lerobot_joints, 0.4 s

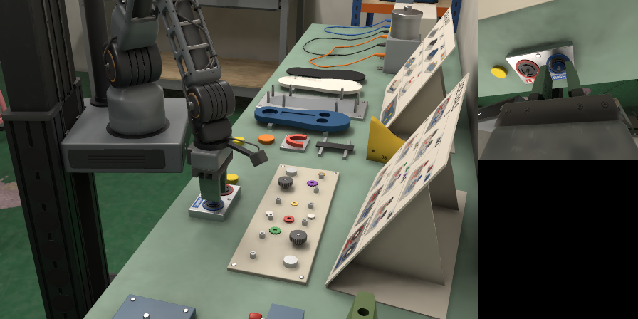R joints 57 23 121 0 36 -41, 270 -320 904, 0 0 -100, -27 -96 0, 26. Torso joints 502. Base. Camera 344 -1276 1469, -2 89 -46, 100 2 -1
{"j1.pos": 56.8, "j2.pos": 22.6, "j3.pos": 121.0, "j4.pos": 0.1, "j5.pos": 36.1, "j6.pos": -41.1, "grip.pos": 28, "t1.pos": 501.8, "forward.pos": 0.0, "left.pos": 0.0, "turn_left.pos": 0.0}

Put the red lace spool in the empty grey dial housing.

{"j1.pos": 50.2, "j2.pos": 30.4, "j3.pos": 107.3, "j4.pos": 0.0, "j5.pos": 42.0, "j6.pos": -34.6, "grip.pos": 31, "t1.pos": 501.8, "forward.pos": 0.1, "left.pos": 0.0, "turn_left.pos": 0.0}
